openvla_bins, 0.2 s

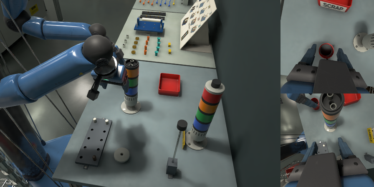R -85 -26 718, 8 36 93, 97 17 -15, 68. L -79 -104 1000, 46 69 56, -13 68 -72, 68. Base. Camera 1503, 2 -72 -69

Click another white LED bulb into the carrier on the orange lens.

106 153 140 124 143 144 183 128 128 128 128 128 128 185 128 128 128
